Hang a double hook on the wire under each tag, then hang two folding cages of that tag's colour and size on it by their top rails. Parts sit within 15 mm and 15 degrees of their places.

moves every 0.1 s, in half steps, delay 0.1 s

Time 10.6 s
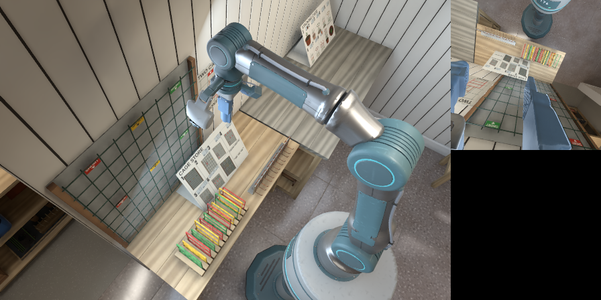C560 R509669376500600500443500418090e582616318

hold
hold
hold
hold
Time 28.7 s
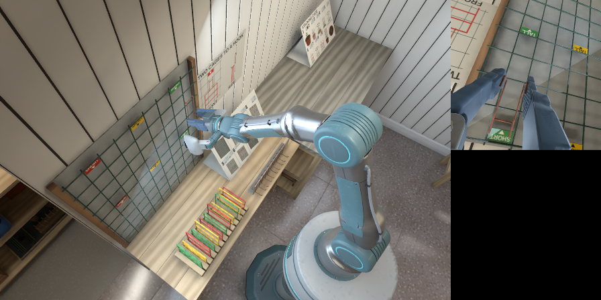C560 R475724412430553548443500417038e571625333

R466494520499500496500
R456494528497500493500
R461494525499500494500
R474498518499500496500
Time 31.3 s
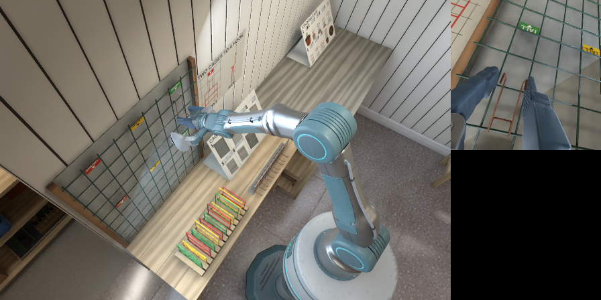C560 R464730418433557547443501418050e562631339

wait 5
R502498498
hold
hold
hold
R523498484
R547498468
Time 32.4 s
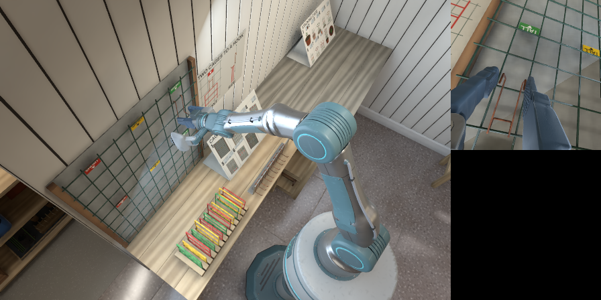C560 R464730418433557547443501418050e563631338

R568496454
R577500449
R582518462
R585538481
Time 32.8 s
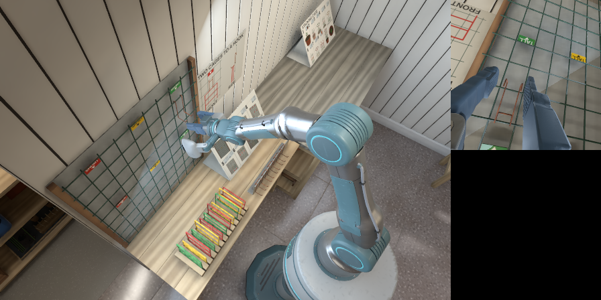C560 R478730410433557547443501418050e571625333

R583560503
R582570517500500502500
R582576521
R582574521
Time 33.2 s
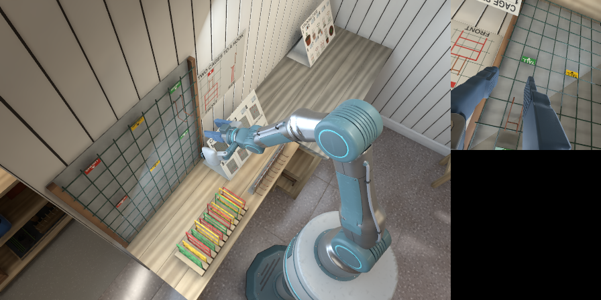C560 R494743411432556547444501417050e572628341

R582574521
R580574521
R580576521
R580574521502502502500
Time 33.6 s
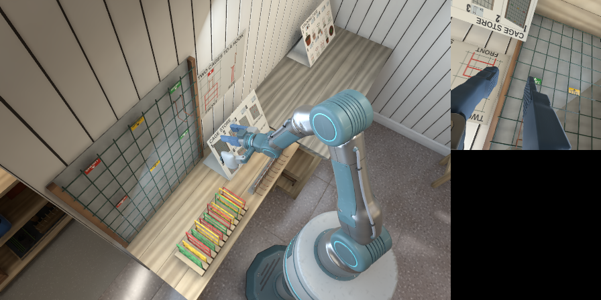C560 R510758416432556547444500417050e574636355

R582574521
R580574521
R579574523
R578574520
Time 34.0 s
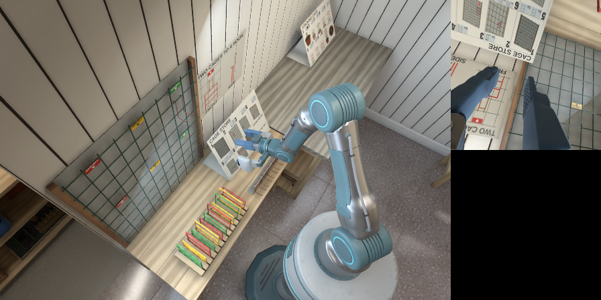C560 R526774420431555547444500417050e580647371

R580574521
R580574521
R580574521
R578574518502500502500
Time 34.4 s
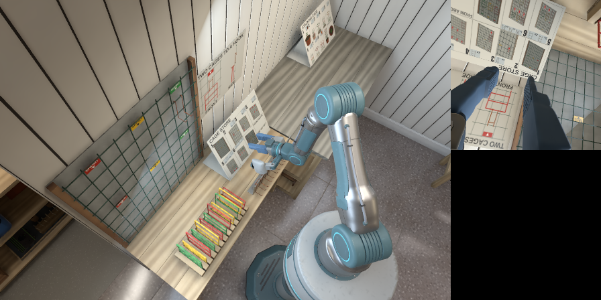C560 R542790425431555547444500417050e591662384

R578574520
R580574521
R580574521
R580574521500502500500
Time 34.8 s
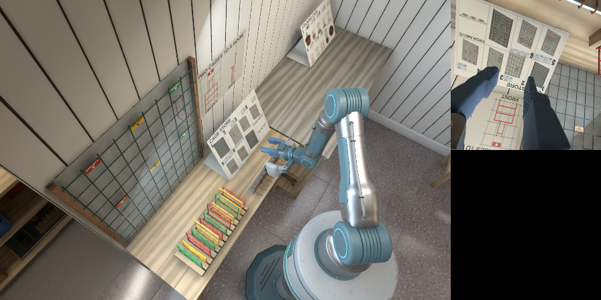C560 R558805430430554547444500417050e606678394

R580574521
R580574521
R580574521
R578574520502502500500
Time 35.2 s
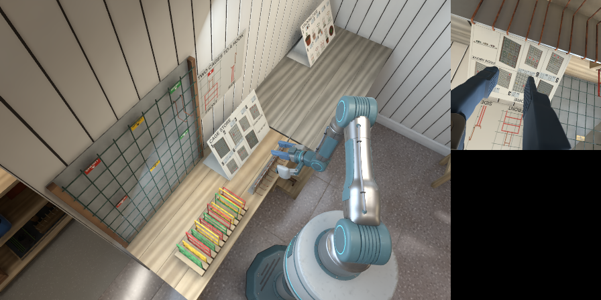C560 R574821435430554547444500417050e620694397

R578574520
R576576520
R564578518500500500500
R547582511
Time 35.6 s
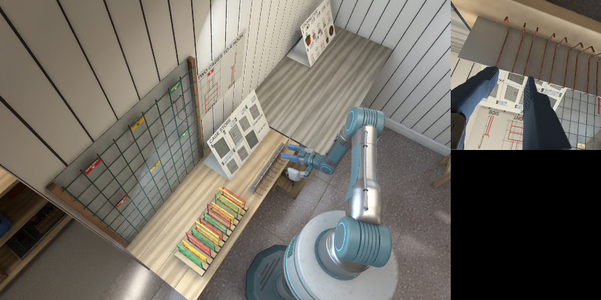C560 R590837439430553548444500417050e633711397

R528572505
R512554500
R504528499
hold
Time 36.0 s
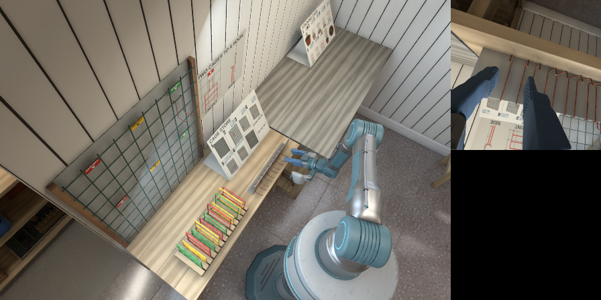C560 R594850441429553548444500417050e636723395

hold
hold
hold
hold
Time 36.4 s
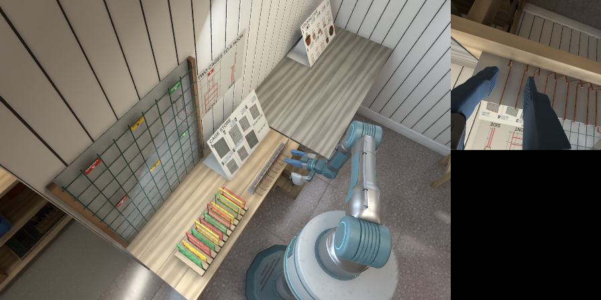C560 R595851441430553548443500418050e636723395

hold
R498496498
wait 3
R489512506
R477526514
